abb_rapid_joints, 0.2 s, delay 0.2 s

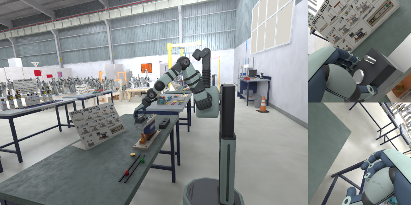R joints 158 53 44 87 75 -13 -52, 509 -408 314, 0 0 -100, 98 -20 0, 26, tips 13 13 91, 13 66 91, 5 37 62, -8 34 55. L joints 160 4 -35 115 -28 -11 -19, 483 359 201, 0 0 -100, -100 2 0, 40, tips 13 -13 105, 17 -65 105, 3 -65 105, -11 -65 102. Torso joints 720. Base. Camera 50 1348 518, 31 -93 -19, -95 -31 -6
T_ROB_R: MoveAbsJ [158.4,53.4,44.1,87.4,74.7,-13.0,-52.2], vmax, fine, tool0;
T_ROB_R: g_MoveTo 25.8;
T_ROB_R: Set_thumb [13.1,12.8,90.6];
T_ROB_R: Set_index [13.2,65.8,91.1];
T_ROB_R: Set_middle [5.2,36.6,62.1];
T_ROB_R: Set_ring [-8.4,33.8,55.5];
T_ROB_L: MoveAbsJ [159.6,4.3,-35.4,114.8,-28.2,-11.3,-19.3], vmax, fine, tool0;
T_ROB_L: g_MoveTo 39.9;
T_ROB_L: Set_thumb [12.6,-12.6,104.7];
T_ROB_L: Set_index [17.1,-65.1,105.1];
T_ROB_L: Set_middle [3.0,-65.2,105.3];
T_ROB_L: Set_ring [-10.5,-65.3,102.3];
Set_torso [720.2];
Set_base [0.0,0.0,0.0];

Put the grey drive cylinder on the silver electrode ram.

T_ROB_R: g_MoveTo 25.9;
T_ROB_R: Set_thumb [12.7,12.5,90.6];
T_ROB_R: Set_index [13.1,65.8,91.0];
T_ROB_R: Set_middle [5.2,37.0,62.0];
T_ROB_R: Set_ring [-8.4,33.8,55.6];
T_ROB_L: MoveAbsJ [159.8,4.1,-35.4,114.8,-28.1,-11.6,-19.1], vmax, fine, tool0;
T_ROB_L: g_MoveTo 44.3;
T_ROB_L: Set_thumb [12.5,-10.7,103.8];
T_ROB_L: Set_index [17.1,-67.9,105.3];
T_ROB_L: Set_middle [2.9,-67.5,105.6];
T_ROB_L: Set_ring [-10.5,-68.5,102.5];
Set_base [-0.1,-0.2,0.0];
